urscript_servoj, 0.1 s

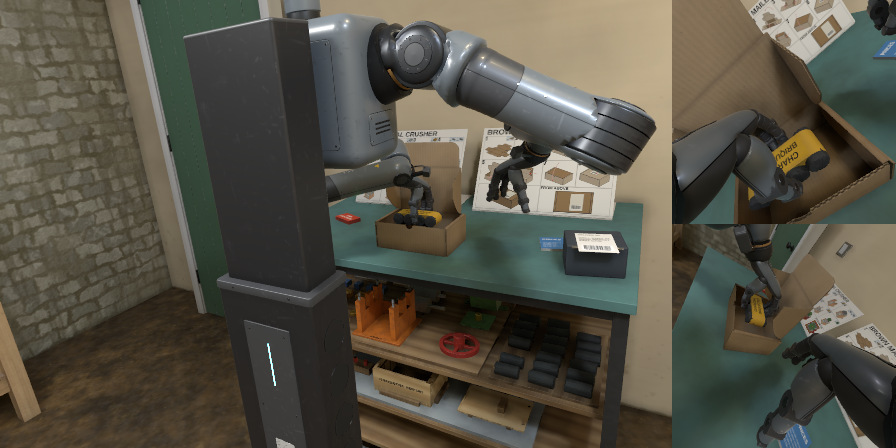R joints -6 64 -12 124 73 -53 -24, 466 -266 151, 4 3 -100, 61 79 5, 96, tips 16 -13 122, 29 105 124, 6 107 124, -18 107 121. L joints 13 12 -53 102 -13 -79 57, 486 -21 91, 0 0 -100, -100 5 0, 53, tips 17 -11 124, 27 -80 124, 6 -81 124, -16 -80 121. Torso joints 760. Base. Camera -665 -506 482, 79 53 -30, 53 -84 -10
servoj([-0.1083, 1.1146, -0.2054, 2.1608, 1.2760, -0.9208, -0.4177]) # right
rq_move(0) # right
set_thumb([0.016, -0.013, 0.122]) # right
set_index([0.029, 0.105, 0.124]) # right
set_middle([0.006, 0.107, 0.124]) # right
set_ring([-0.018, 0.107, 0.121]) # right
servoj([0.2302, 0.2125, -0.9298, 1.7829, -0.2273, -1.3709, 0.9912]) # left
rq_move(114) # left
set_thumb([0.017, -0.011, 0.124]) # left
set_index([0.027, -0.080, 0.124]) # left
set_middle([0.006, -0.081, 0.124]) # left
set_ring([-0.016, -0.080, 0.121]) # left
set_torso([0.760])
set_base([0.000, 0.000, 0.0000])

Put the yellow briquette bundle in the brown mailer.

set_thumb([0.017, -0.013, 0.122]) # right
set_index([0.029, 0.106, 0.123]) # right
set_middle([0.006, 0.106, 0.124]) # right
servoj([0.2134, 0.2130, -0.9452, 1.7199, -0.2499, -1.3032, 1.0203]) # left
rq_move(154) # left
set_thumb([0.018, -0.028, 0.122]) # left
set_index([0.026, -0.071, 0.123]) # left
set_middle([0.006, -0.076, 0.123]) # left
set_ring([-0.015, -0.078, 0.121]) # left
